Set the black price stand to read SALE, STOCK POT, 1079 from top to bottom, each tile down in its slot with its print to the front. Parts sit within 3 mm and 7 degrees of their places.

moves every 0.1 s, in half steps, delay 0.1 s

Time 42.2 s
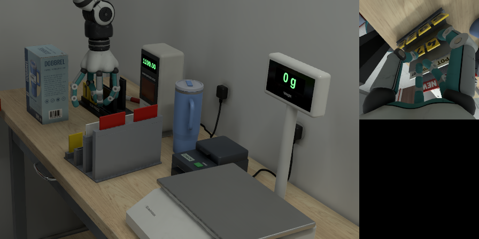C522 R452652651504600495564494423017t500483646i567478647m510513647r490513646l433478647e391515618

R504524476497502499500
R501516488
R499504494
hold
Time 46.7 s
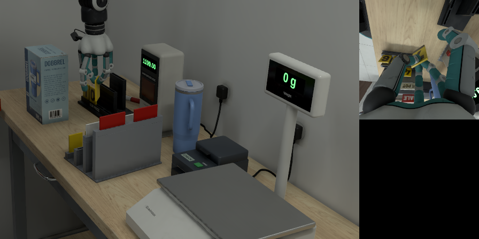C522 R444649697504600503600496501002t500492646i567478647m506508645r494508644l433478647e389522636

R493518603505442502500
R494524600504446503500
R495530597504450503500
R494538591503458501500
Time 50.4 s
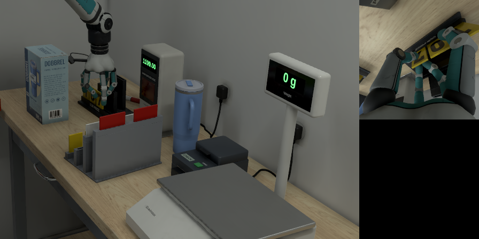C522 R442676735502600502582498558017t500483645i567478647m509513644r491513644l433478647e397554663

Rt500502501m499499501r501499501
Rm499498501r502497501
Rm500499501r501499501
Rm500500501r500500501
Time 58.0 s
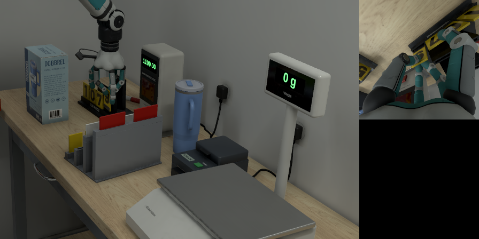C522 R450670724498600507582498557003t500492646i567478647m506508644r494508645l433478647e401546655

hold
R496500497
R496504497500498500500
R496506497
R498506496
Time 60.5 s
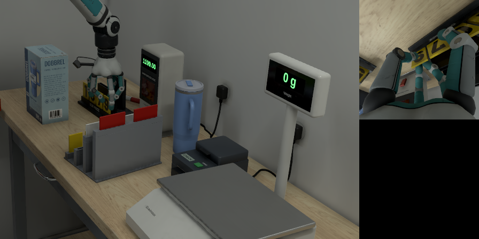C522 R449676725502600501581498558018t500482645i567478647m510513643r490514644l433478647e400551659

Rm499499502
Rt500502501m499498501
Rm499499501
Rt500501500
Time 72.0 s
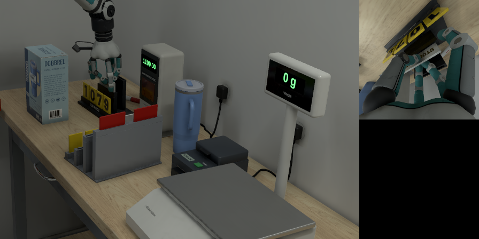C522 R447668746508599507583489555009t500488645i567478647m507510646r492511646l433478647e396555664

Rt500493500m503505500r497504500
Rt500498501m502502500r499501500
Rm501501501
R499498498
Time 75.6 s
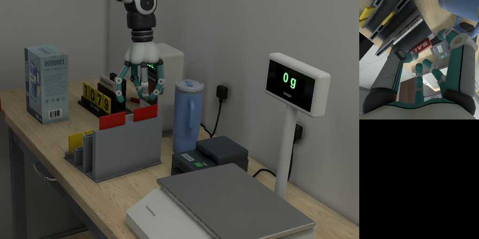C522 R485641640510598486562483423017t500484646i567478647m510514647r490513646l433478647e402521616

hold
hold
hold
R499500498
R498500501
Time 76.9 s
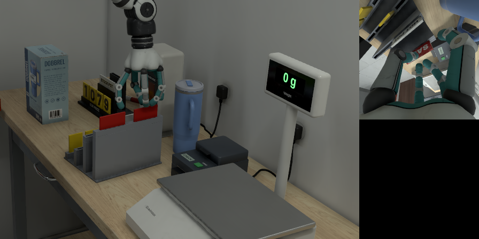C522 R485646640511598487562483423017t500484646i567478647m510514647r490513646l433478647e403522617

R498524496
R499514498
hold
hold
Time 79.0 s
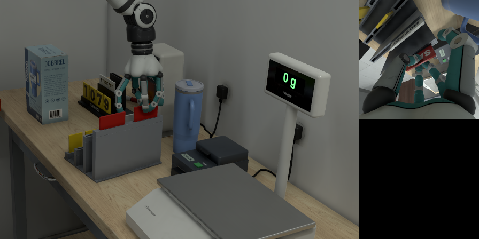C522 R485648640511598487562483423003t500492646i567478647m506508646r494509646l433478647e404523617

R475476536
R465482556
R458486575500492500500
R454490586500484500500
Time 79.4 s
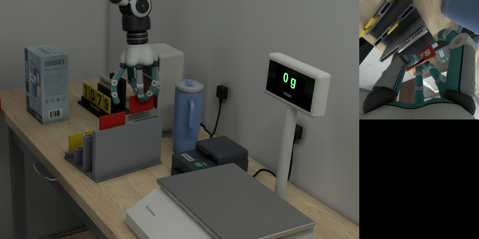C522 R480643648511598487562483423003t500492646i567478647m506508646r494509646l433478647e400521619

R452492591502474499500
R455494592503466501500
R458496593503460501500
R462498593503454501500
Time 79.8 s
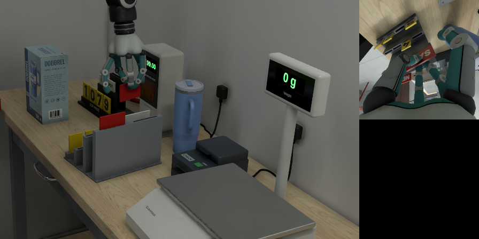C522 R470642670514598490577483438003t500492646i567478647m506508646r494509646l433478647e394520627

R465498594503450501500
R465498594504448503500
R467500595505446502500
R470502596505444502500
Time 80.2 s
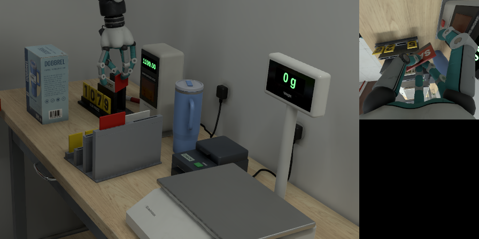C522 R462642691515599497594484471003t500492646i567478647m506508646r494509646l433478647e392523634

R473504597504444503500
R475502598503444501500
R477504597503446501500
R480506598504448503500
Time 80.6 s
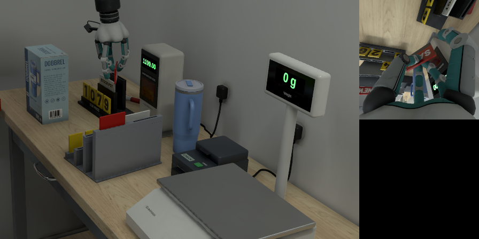C522 R457643713514599504598485511003t500492646i567478647m506508646r494509646l433478647e392529644

R484508598502452504500
R489510598503456501500
R493514594503460501500
R497516588501468502500
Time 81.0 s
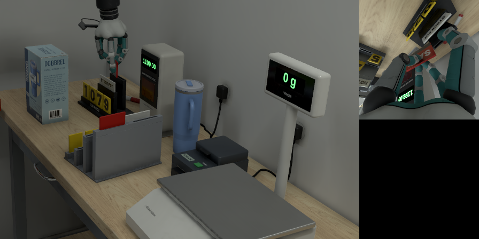C522 R453645735510599509589487544003t500492646i567478647m506508646r494509646l433478647e395540655

R504516573501478502500
R509516556503486501500
R513518536
R510520522
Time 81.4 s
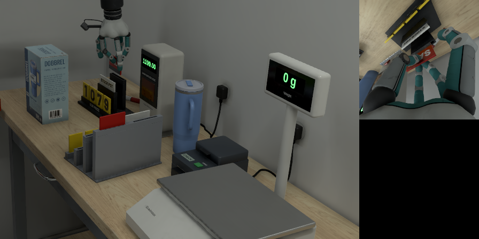C522 R454649749507599510582488556003t500492646i567478647m506508646r494509646l433478647e397551661

R504512509
hold
hold
R500498496
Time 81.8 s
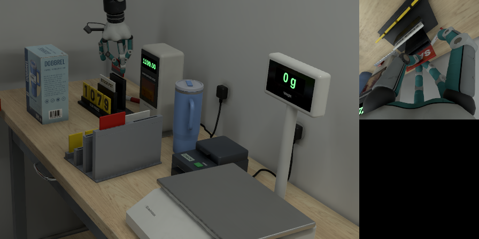C522 R456652752507599511581488557003t500492646i567478647m506508646r494509646l433478647e398557664

hold
R500502496501500497500
R499504494503500496500
R499504494
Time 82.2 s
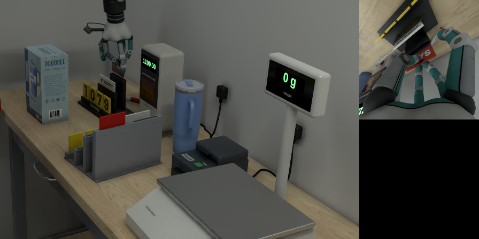C522 R456653752508599512581487557003t500492646i567478647m506508646r494509646l433478647e398556663

R500502496
R500504496
R500504496
hold
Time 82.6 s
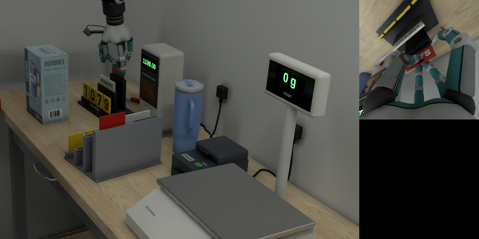C522 R456654752509599512581486556003t500492646i567478647m506508646r494509646l433478647e398556663

R499500494
R500500496499500498500
R499504498496500497500
R497508499496500497500
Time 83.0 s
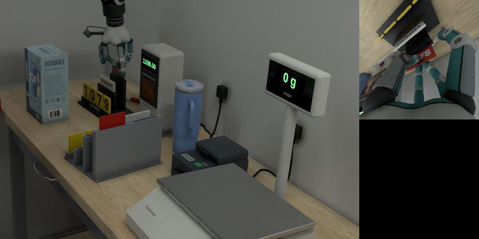C522 R456655751509599512581486556003t500492646i567478647m506508646r494509646l433478647e398556663

R496512500496500495500
R497514499496500497500
R497512499497500499500
R499506498
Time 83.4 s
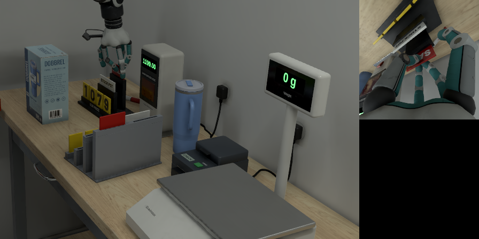C522 R456658752511599509581486557003t500492646i567478647m506508646r494509646l433478647e398560665

hold
hold
R498500496t500492500m503505501r497505501
hold
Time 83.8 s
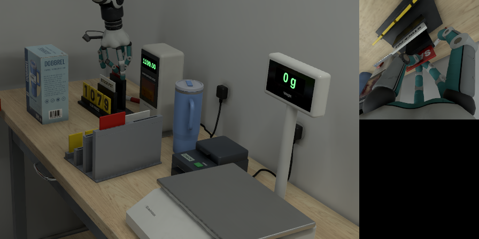C522 R456658752511599508581486557003t500492646i567478647m506508646r494509646l433478647e398560665

Rt500492499r497505500
Rt500493500m503504500r497504500
Rt500498501m501501500r499501500
hold
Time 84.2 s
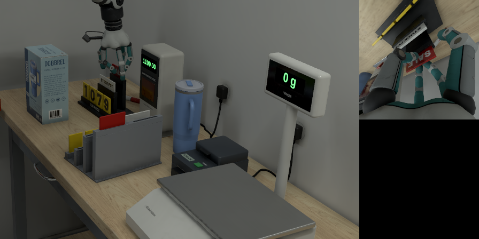C522 R456659752511599508581486557016t500484645i567478647m509513647r491513646l433478647e398560665

Rt500502501
hold
hold
hold
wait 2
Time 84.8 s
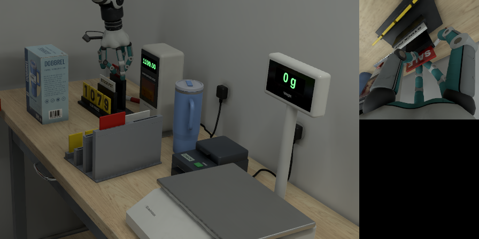C522 R456659752511599508581486557017t500484646i567478647m509513647r490514646l433478647e398560665

R500496496
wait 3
R498484496
R497470495
R497458495
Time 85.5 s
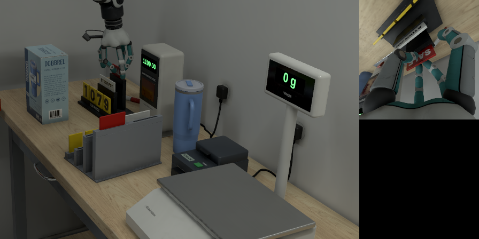C522 R456656752511599508581486557017t500484646i567478647m509513647r490514646l433478647e397558665

R495452494
R488442488
R475434481
R458440467
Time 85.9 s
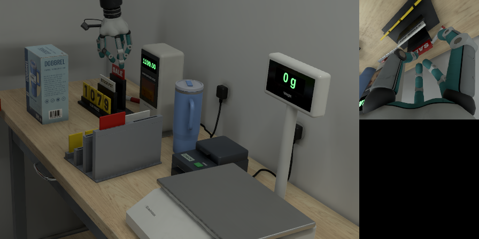C522 R454646750512599508581486557017t500484646i567478647m509513647r490514646l433478647e396553663

R442452457
R435468451
R436480453
R449490462
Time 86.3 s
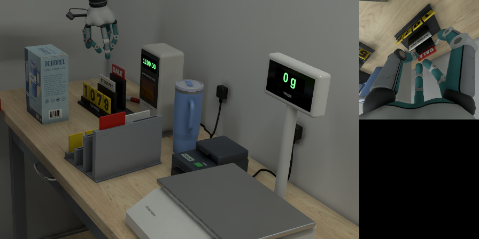C522 R442638742512599509581485557017t500484646i567478647m509513647r490514646l433478647e389537655

R465496472
R481498483
hold
hold
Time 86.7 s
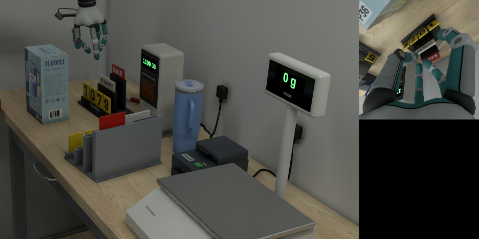C522 R435637737512599509581486557017t500484646i567478647m509513647r490514646l433478647e384530651

hold
hold
hold
hold
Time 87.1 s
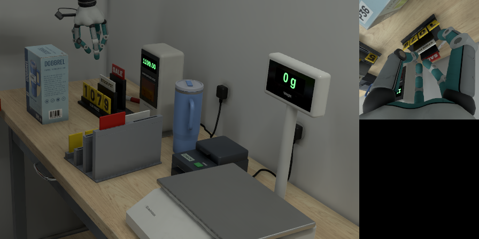C522 R435637737511599508581486557017t500484646i567478647m509513647r490514646l433478647e384530651

hold
hold
hold
hold
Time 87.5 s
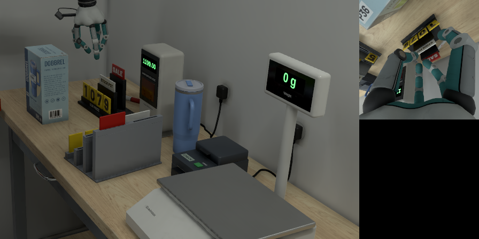C522 R435637737511599508581486557017t500484646i567478647m509513647r490514646l433478647e384530651

done
